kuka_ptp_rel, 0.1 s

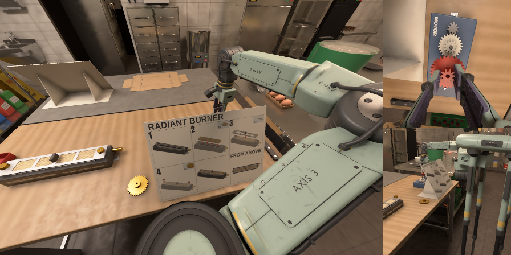R joints 70 120 -91 97 -60 86 -82, 703 -153 140, 0 0 -100, 95 31 0, 26. Torso joints 618. Base. Camera 237 -3 530, 70 -3 -71, -4 -100 0

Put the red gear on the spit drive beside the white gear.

PTP_REL {A1 0.00, A2 -0.65, A3 0.02, A4 0.31, A5 -0.67, A6 -0.06, A7 0.33}
GRIP(15.2)
SET_torso({t1 1.7})
